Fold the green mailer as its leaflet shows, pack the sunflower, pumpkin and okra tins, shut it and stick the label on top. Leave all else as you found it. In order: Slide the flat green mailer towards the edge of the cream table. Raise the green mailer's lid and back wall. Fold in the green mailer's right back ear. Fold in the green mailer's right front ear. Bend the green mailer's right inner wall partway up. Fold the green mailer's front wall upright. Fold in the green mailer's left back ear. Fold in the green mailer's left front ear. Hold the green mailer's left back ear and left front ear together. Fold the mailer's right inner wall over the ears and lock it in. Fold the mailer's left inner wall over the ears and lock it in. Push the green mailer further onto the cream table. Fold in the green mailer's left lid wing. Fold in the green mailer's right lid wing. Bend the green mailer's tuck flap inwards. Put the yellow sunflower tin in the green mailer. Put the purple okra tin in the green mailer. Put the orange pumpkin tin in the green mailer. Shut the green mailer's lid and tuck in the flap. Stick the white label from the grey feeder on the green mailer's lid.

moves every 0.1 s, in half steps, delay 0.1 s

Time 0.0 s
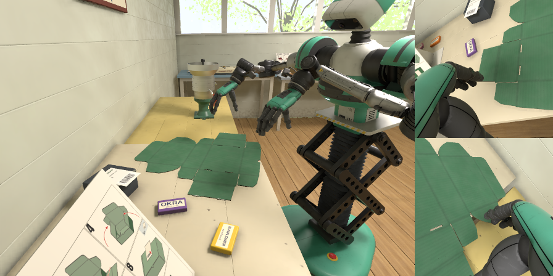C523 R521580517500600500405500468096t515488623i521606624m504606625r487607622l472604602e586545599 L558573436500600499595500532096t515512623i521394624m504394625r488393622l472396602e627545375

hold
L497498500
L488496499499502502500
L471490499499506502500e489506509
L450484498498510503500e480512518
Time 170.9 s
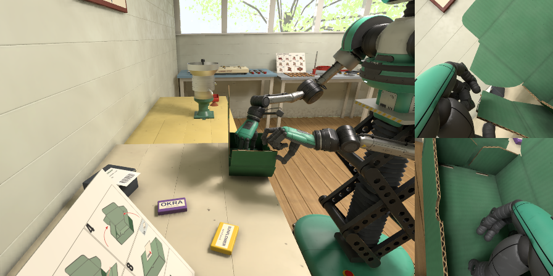C523 R542614471503600505434506425036t515521625i524572625m506570626r490540566l479539560e625564534 L549584419429570507565569467029t516484607i516422608m506457574r490460566l478461559e680578394

Rm500506502 L496474584512502497500e487506525
L499488532505502494500e492500487
Rm500507502 L501498454497498493500e502488440
Ri502509501 L507498401495500489500t501501500e507474401
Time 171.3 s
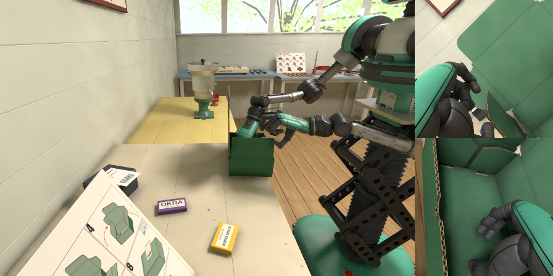C523 R542614472503600505434506425036t515521625i524573625m506571626r490540566l479539560e625564534 L550579430431572511567568470028t515483606i516422608m506457574r490460566l478461559e677579397

L513486391499504484500e506460383
Rm500507502 L509484423501504486500
L501494468
Ri502508502
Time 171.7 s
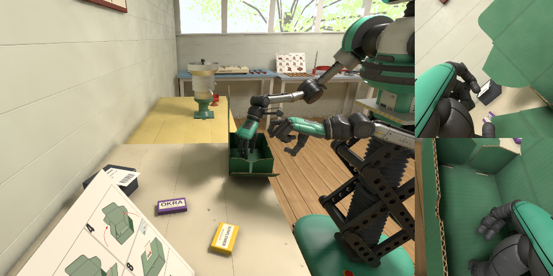C523 R542614472504600505434506425036t515521625i524573625m506571625r490540566l479539560e625564534 L553577411438578512572562469029t516484607i516422608m506457574r490460566l478461559e678572377

hold
Rm499508503
Rm499507502
Ri501507501
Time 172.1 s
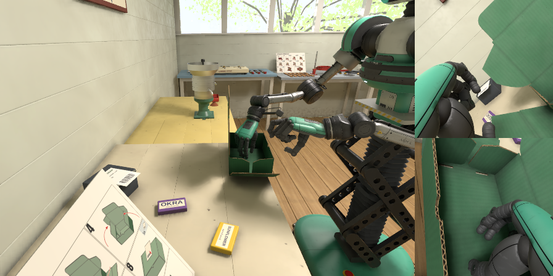C523 R543614472504600504434506425037t515521625i524573625m506572626r490540566l479539560e625564534 L553577411438578512572562469029t516484607i516422608m506457574r490460566l478461559e678572376

Rm500507502 L491504499
hold
hold
hold
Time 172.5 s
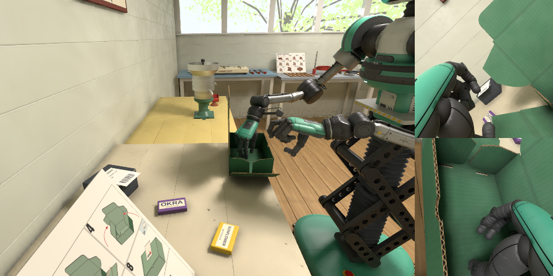C523 R542614472504600505434506425038t515521625i524573625m506573625r490540566l479539560e625564534 L552577411438578511572562469029t516484607i516422608m506457574r490460566l478461559e678572376

Ri501507502
Rm501506502 Lt501502504i500496506m500500505
Lt503509513i502487515m499495524
Lt499519516i503475515m499472544
Lt498525511i507478509m500449544
Rm501505502 Lt498519504m501443525
